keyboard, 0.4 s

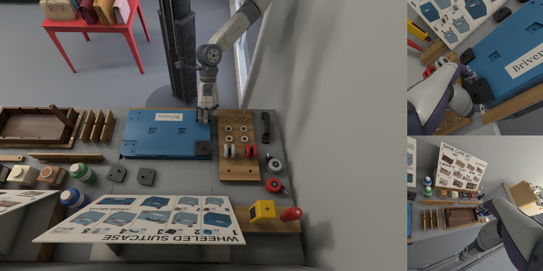R -431 258 571, 0 100 0, -63 0 -78, 96, tips 15 -12 123, 21 106 124, 4 106 125, -13 107 122, -28 104 102. L 7 677 478, 0 100 -1, 1 1 100, 53, tips 15 -12 124, 24 -80 125, 7 -80 125, -10 -43 56, -22 -42 51. Base. Camera 723, 1 87 49, 100 -1 0

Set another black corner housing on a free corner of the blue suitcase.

L> f3 x15
